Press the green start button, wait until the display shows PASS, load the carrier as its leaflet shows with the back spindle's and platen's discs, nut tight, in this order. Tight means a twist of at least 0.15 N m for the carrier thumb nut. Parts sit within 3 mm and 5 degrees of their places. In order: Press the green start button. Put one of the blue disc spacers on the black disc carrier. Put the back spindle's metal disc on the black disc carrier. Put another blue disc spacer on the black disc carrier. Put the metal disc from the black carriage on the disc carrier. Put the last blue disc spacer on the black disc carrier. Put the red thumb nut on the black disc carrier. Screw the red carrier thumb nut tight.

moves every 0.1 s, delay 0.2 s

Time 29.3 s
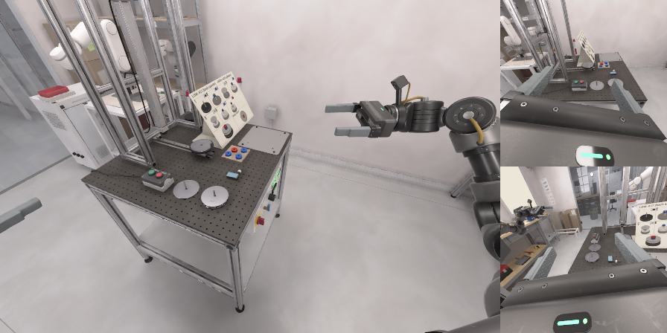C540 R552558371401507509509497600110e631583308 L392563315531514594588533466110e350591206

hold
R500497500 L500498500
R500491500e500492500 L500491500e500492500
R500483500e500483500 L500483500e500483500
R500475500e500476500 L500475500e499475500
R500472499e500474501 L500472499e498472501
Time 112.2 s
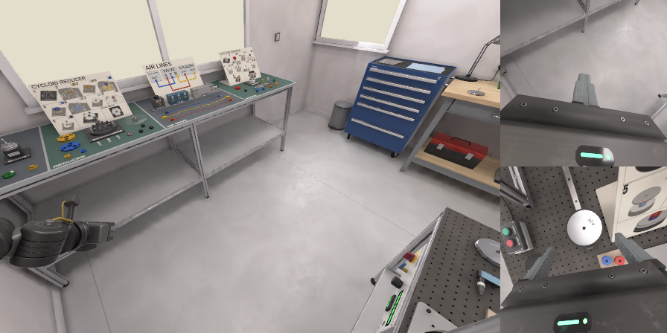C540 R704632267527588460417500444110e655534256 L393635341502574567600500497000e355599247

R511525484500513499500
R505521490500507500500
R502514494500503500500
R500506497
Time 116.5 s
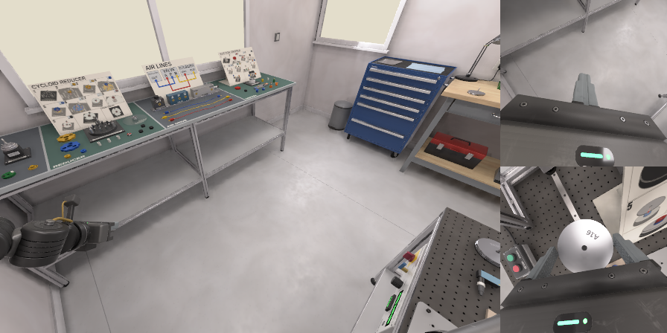C540 R710632261524587458414500450103e655536258 L393635341502574567600500497000e355599247

R492489532500470500500
R487487534500470500500
R483486536501471500500
R479486539501471500500
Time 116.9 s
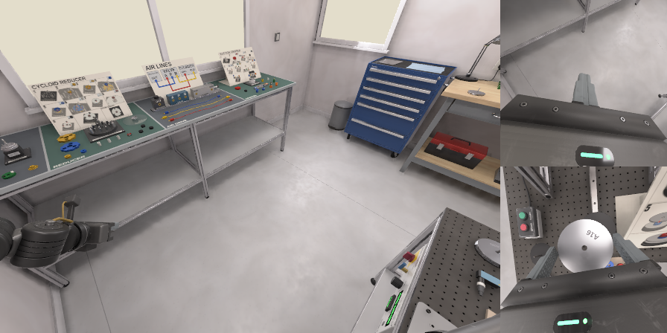C540 R708626273539587471441500420103e654529253 L393635341502574567600500497000e355599247

R476485540500470500500
R472485542500470501500
R468484543500471501500
R464483543500471500500e497493495
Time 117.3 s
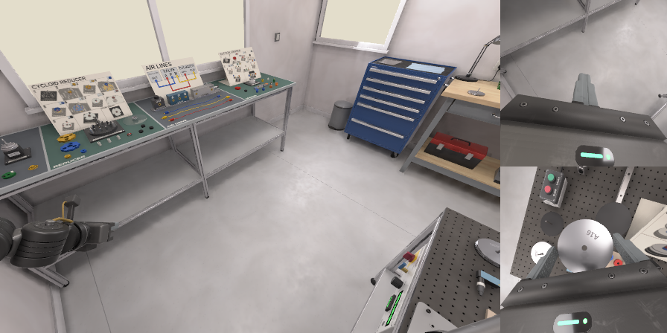C540 R701621288548587489477500403103e652523250 L393635341502574567600500497000e356599247

R461481541500470500500
R458480538500470500500
R457479534501471501500
R454478532501470501500
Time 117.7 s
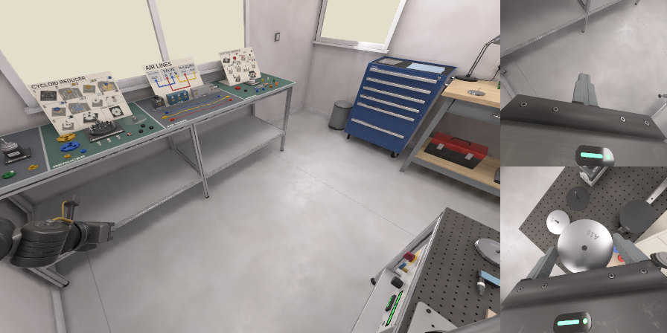C540 R687614305548587508517499401103e651519248 L393635341502574567600500497000e355599247

R453477531500470500500
R452477530500470500500
R452477529500471501500
R451477527500470501500
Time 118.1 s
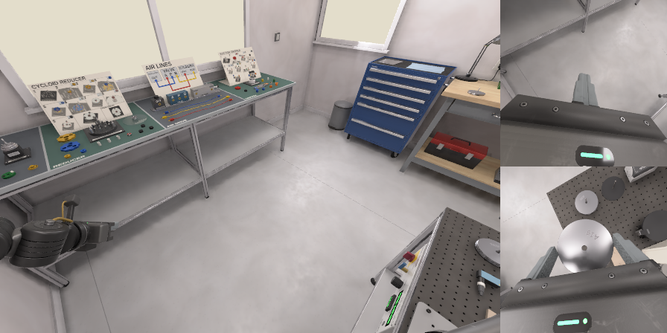C540 R669606318541587526554500416103e649515246 L393635341502574567600500497000e355599247

R450477526500470501500
R450477524500471501500
R451477523500472501500
R457480520500476500500
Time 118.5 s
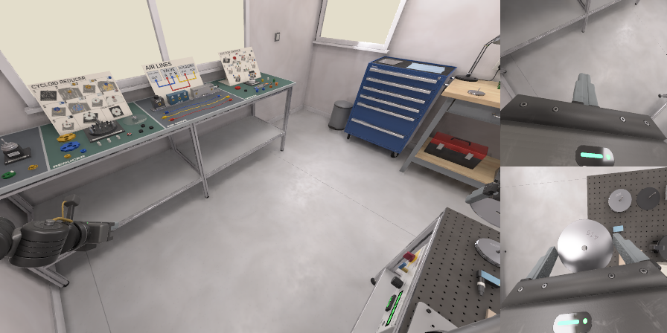C540 R651597328528587540583499444103e648513246 L393635341502574567600500497000e355599247

R465484516500480500500
R476489511500486501500
R485493506500491501500
hold
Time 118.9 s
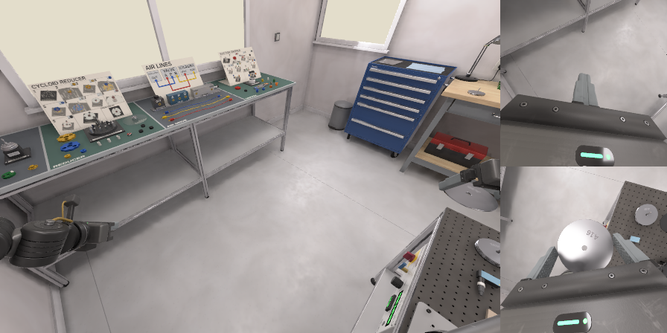C540 R634589336513588547597499474103e648512249 L393635341502574567600500497000e356599247

R498499501
hold
hold
hold
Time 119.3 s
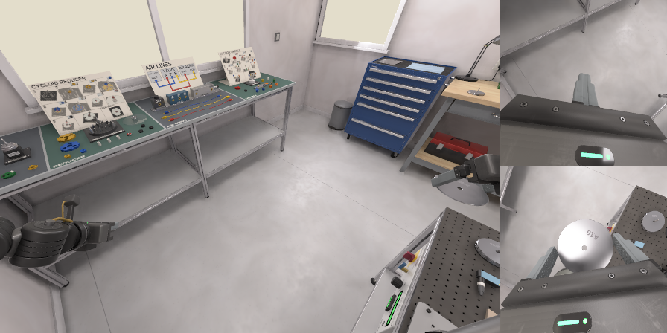C540 R630587338509588547598500482103e648513250 L393635341502574567600500497000e355599247

B500500499
B500500493
B500500484
B500500474
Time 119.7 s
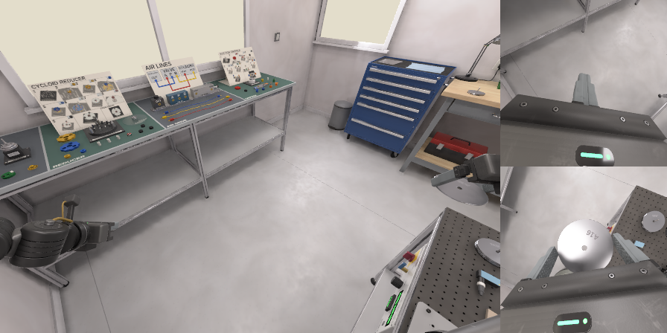C540 R630587338509588547598500482103e648513251 L393635341502574567600500497000e355599247

R501500499 L501499500 B500500465
L502499500 B500500458
R501499498 B500500450
L501500501 B500500443
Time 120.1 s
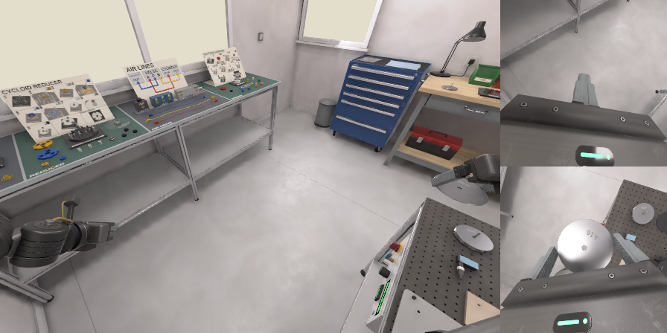C540 R630587338509588547598500482103e648513253 L393635341502574567600500497000e355599245

B500500437
B500500431
R501500499 B500500426
B500500422
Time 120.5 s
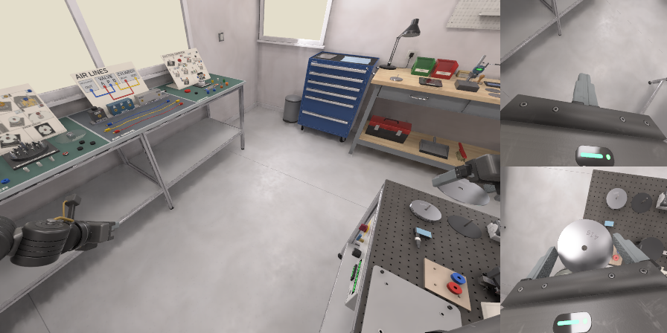C540 R630587337509588547598500482103e647513253 L394635341502574567600500497000e355599244

B500500419
B500500417
L500500500 B500500416
B500500415
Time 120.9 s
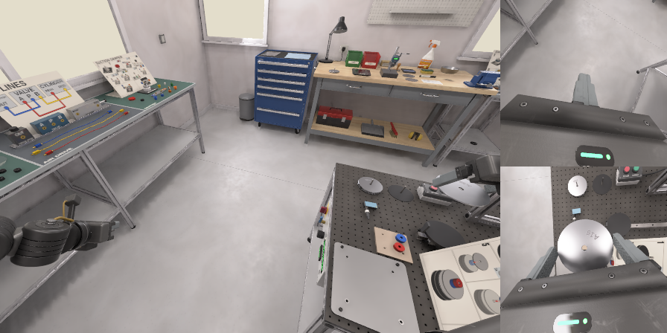C540 R630587337509588547598500482103e647513254 L394635341502574567600500497000e355599243

B500500414
B500500416
B500500420
B500500422
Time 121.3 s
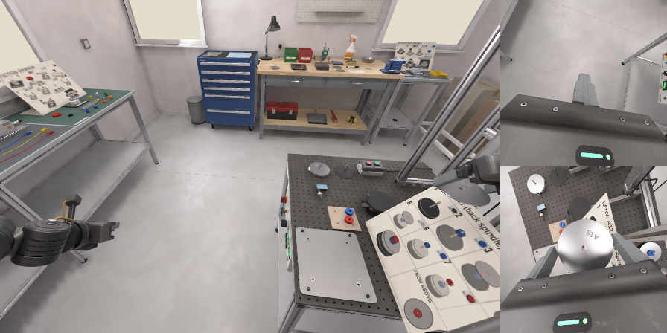C540 R630587337509588547598500482103e647513254 L394635341502574567600500497000e355599243

B500500427
B500500431
B500500438
R499500500 B500500443
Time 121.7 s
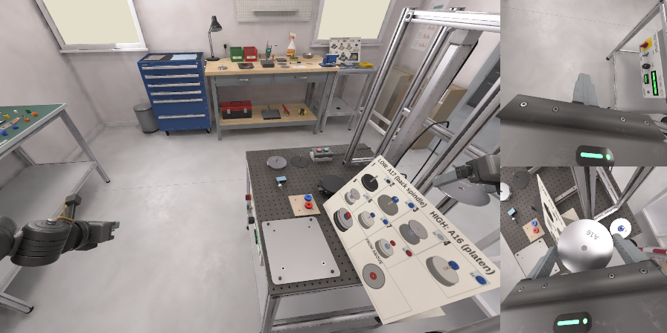C540 R630587337509588547598500482103e647513253 L394635341502574567600500497000e355599244

L499500499 B500500451
L499500499 B500500458
R499499501 L499500499 B500500467
B500500475
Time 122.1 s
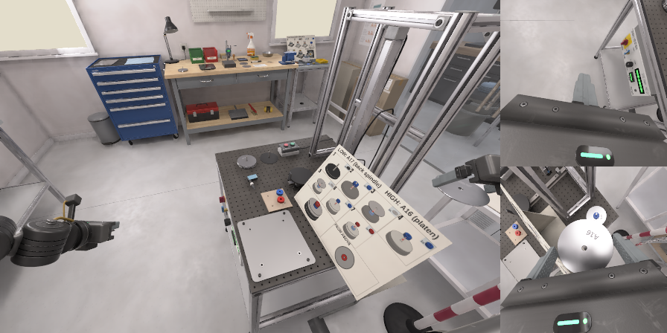C540 R630587337509588547598500482103e647513252 L394635341502574567600500497000e355599246

L499500499 B500500484
R499500501 L498500499 B500500492
hold
hold
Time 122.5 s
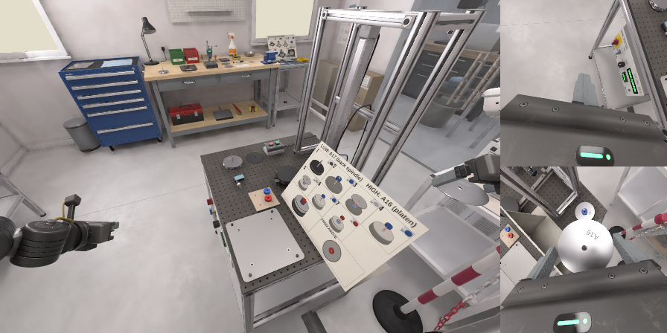C540 R630587338509588547598500482103e648513250 L393635341502574567600500497000e355599247

hold
hold
R501508502500498500500
R501519506500494500500
R502538512500489500500
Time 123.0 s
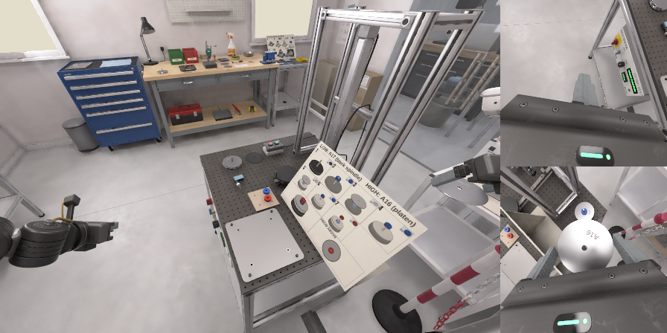C540 R630587338509588547598500482103e648513250 L393635341502574567600500497000e355599247

R503553517500485500500
R503564520500481500500
R503567521500479500500
R503567521501478500500
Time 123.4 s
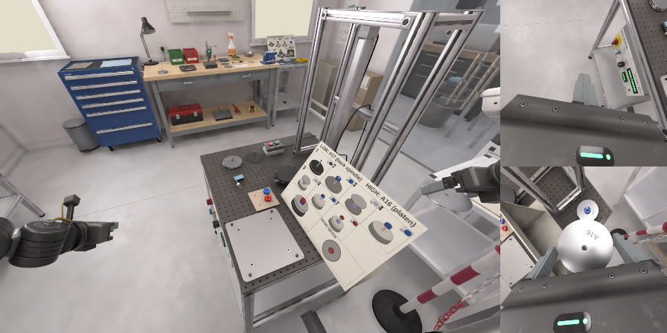C540 R631600342503588548600500495103e652522254 L393635341502574567600500497000e356599247

R503566520501478500500
R503562518501479500500
R504555516500481500500
R503545513500485500500
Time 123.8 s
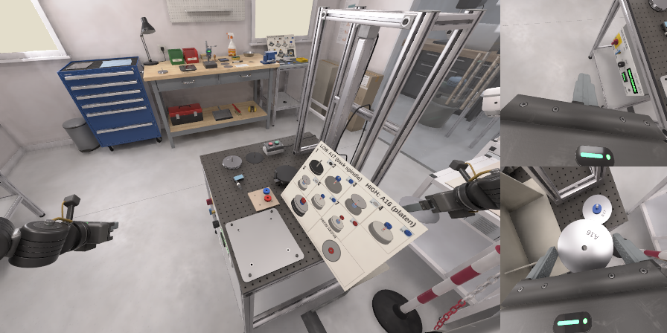C540 R631626350488588546597500524103e655537264 L393635341502574567600500497000e355599247

R502535510501488500500 L500500500
R501523507501492500500 L500500500
R500514504500495500500
R499507502500497499500
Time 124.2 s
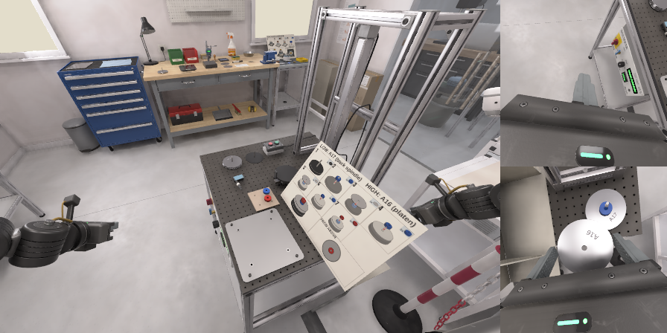C540 R632645355478588543590501544103e654550272 L393635341502574567600500497000e355599247

hold
hold
hold
hold
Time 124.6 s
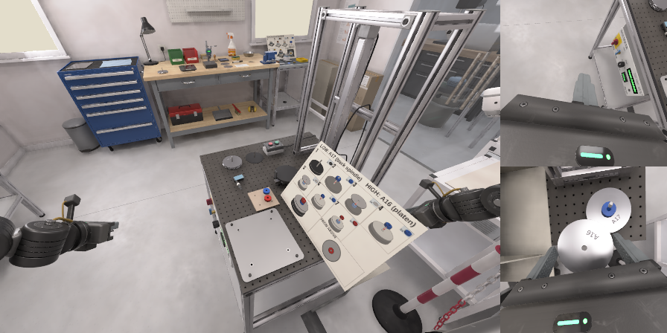C540 R633649357477588542587500549103e654554274 L393635341502574567600500497000e355599247

hold
R501499499
hold
R501499499
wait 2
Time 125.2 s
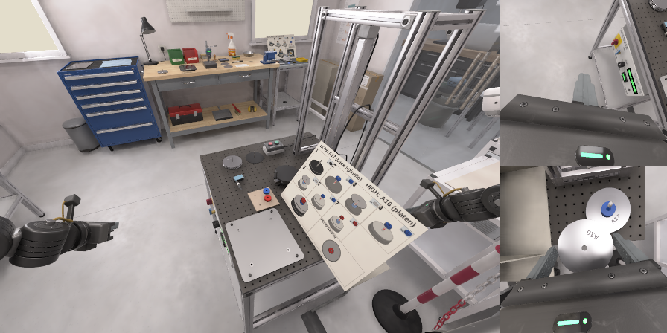C540 R633648357477588542587500549103e654554274 L393635341502574567600500497000e355599247

R502500509
R504501520
R508502535
R510503545
R511503549
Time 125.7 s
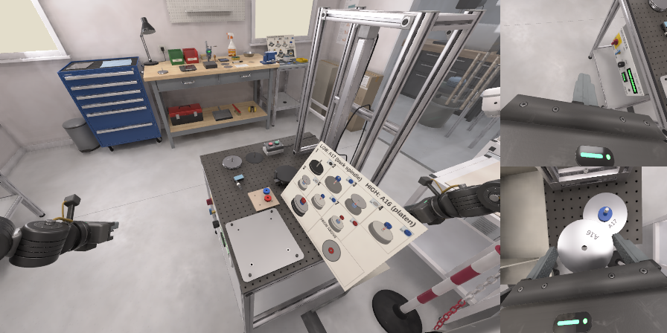C540 R634649361477588542587500549103e654556276 L393635341502574567600500497000e356599248

R510503546
R506505530
R502507514500499500500 L499500499
R501507502500493500500
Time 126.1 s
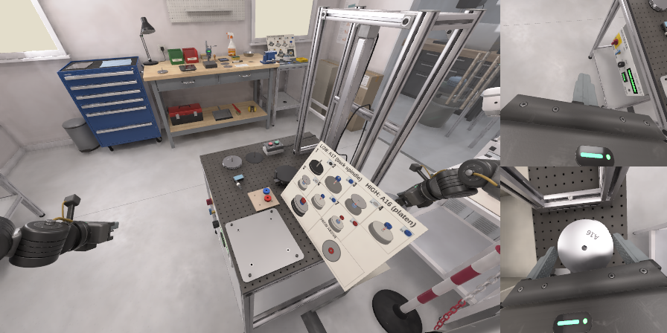C540 R638650379476588542587500549103e647570289 L393635341502574567600500497000e355599247

R500505499500486500500
R499504500500484500500
R499503501500487500500
R499504500500491499500
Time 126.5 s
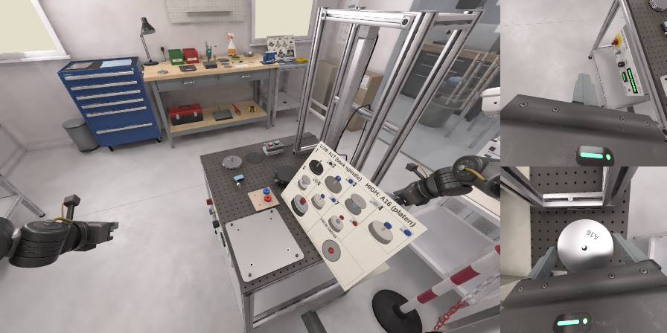C540 R638652381471587539581500559103e643574296 L393635341502574567600500497000e355599247

R499504500500494499500
hold
hold
hold
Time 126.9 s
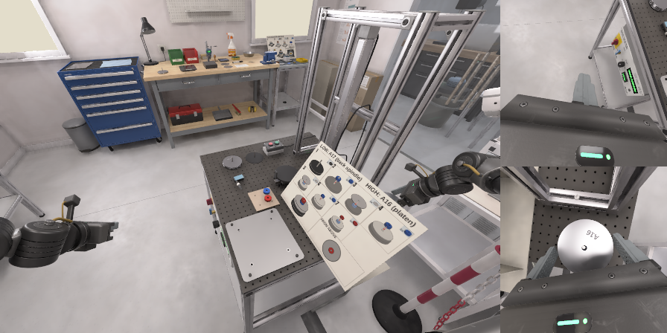C540 R638652381467587536573500568103e641574300 L393635341502574567600500497000e356599247

R501503500500504500500
R501500500500509500500
R502499499500515500500 L500499500
R502499500500518500500
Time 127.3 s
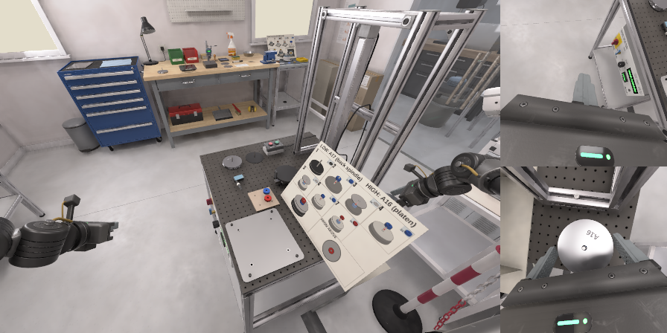C540 R638654381468588536575500566103e640574300 L393635341502574567600500497000e355599247

R502499500500517500500
R502499500500514500500
R501499500500508500500
hold
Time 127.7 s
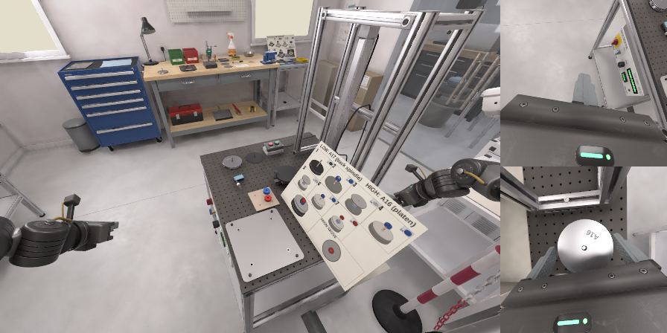C540 R638654381477588542588500548103e644574294 L393635341502574567600500497000e356599247

hold
R501504500
R501508500
R501512500
R501512500 L501500500
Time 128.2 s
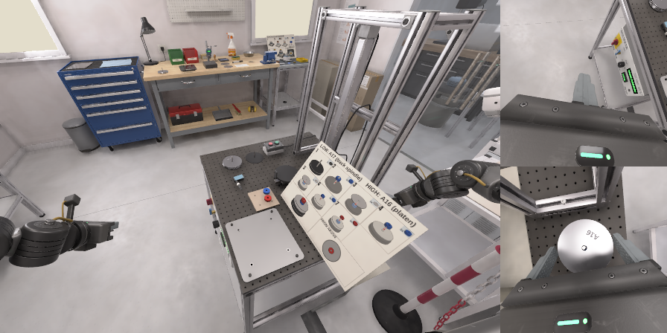C540 R638654381478588543590500544103e645574292 L393635341502574567600500497000e356599247

R501510500
R501506500500500500514
hold
R501502500 L499500499
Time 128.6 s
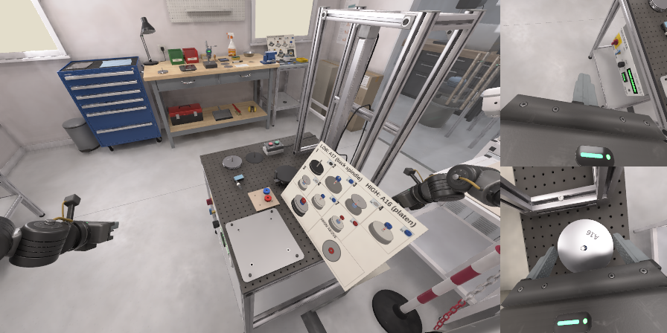C540 R638658381478588543590501544103e644576293 L393635341502574567600500497000e356599247

R500501500
hold
L500500500
hold
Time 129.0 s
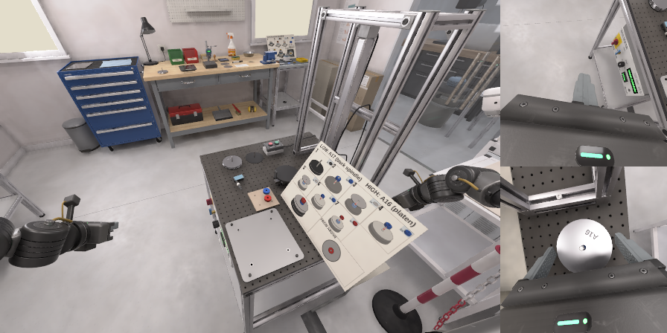C540 R639659381478588543590501544110e644577293 L393635341502574567600500497000e355599247

hold
R501491499
R501480498
R503460497
R501444497501500500460
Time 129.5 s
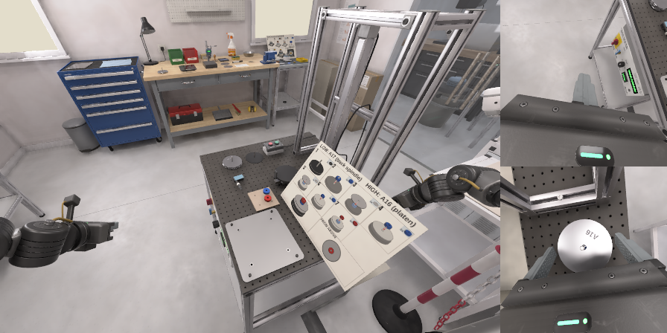C540 R639657381478588543590501544110e644576293 L393635341502574567600500497000e355599247

R498433496501501500460
R491431494502502501460
R482432490504504502460
R474435486506505503460
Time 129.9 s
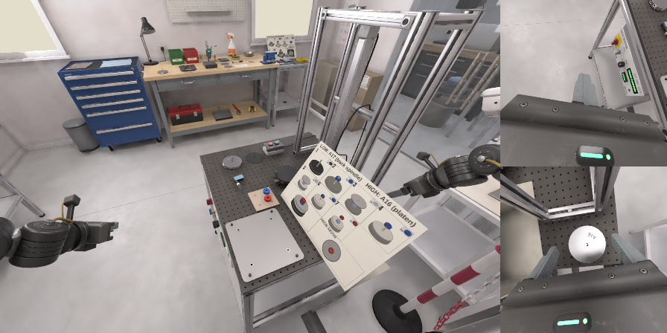C540 R639635380479587544590500543091e648567289 L393635341502574567600500497000e355599247

R468438483507506503470
R463439482507507504500
R456445484507505504500
R450450486506503504500
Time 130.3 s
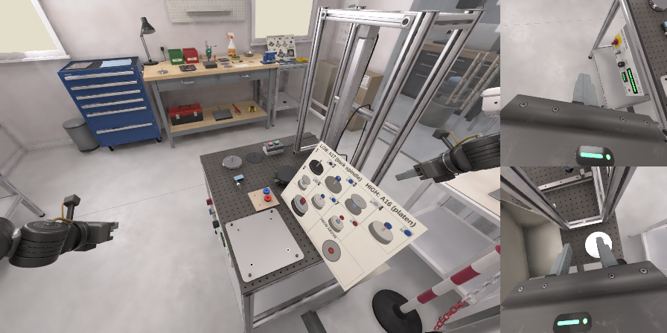C540 R629610374480583553593499536040e653554279 L393635341502574567600500497000e355599247

R443461489505500503500
R436469492504498502500
R431481495502495501500e487523544 L501500501
R428491499501493501500e480521553
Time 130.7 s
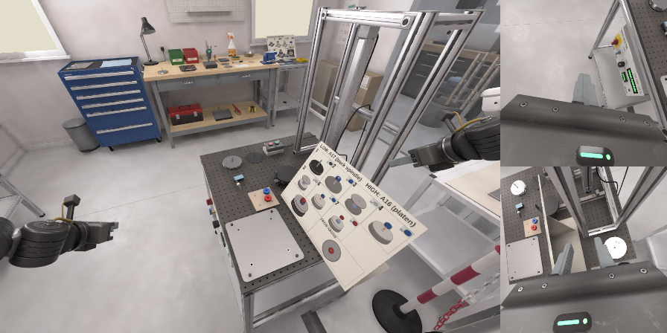C540 R609592369479577560594500533040e654550275 L393635341502574567600500497000e355599247

R426500503500493501500e474512557
R426507505499494500500e470503558
R429514508499499500500e464494558 L499500499
R433521511499503500500e459490557 L499500499
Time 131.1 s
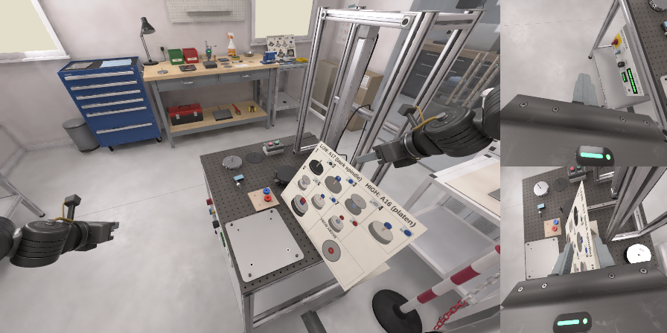C540 R581589368474576559592500540040e647557293 L393635341502574567600500497000e355599247

R437529515500509500500e451487558
R443536518500514500500e443484556
R450542522500517500500e437481553
R455547525500518500500e432484548
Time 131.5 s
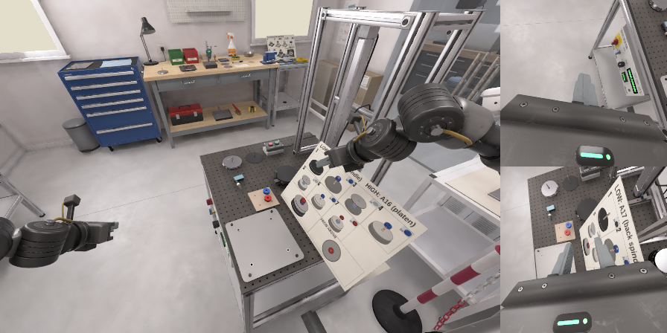C540 R556598373478577560594500534040e631554316 L393635341502574567600500497000e355599247

R461551527500517500500e432487540 L500500500
R465553529500515500500e433497534
R468554531500514500500e438514526
R468555532500512500500e442529520
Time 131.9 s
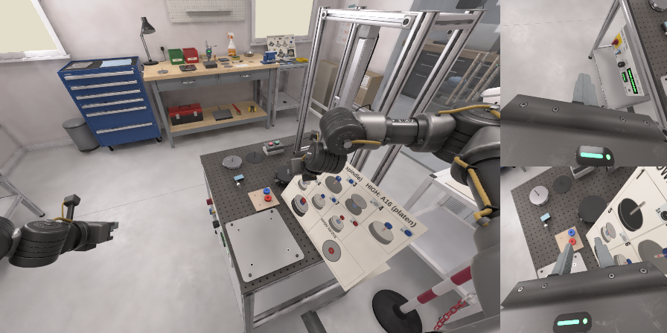C540 R539616383492577564599500512040e606548334 L393635341502574567600500497000e356599247

R470556532500511500500e449542514
R472555531500510500500
R477549527500508501500
R481541523500506501500
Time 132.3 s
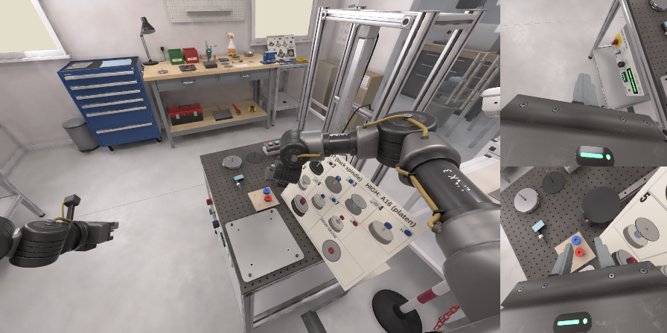C540 R526637396503577564600500495040e583556343 L393635341502574567600500497000e356599247

R488528516500504500500
R492519509500503500500
R497510504
hold
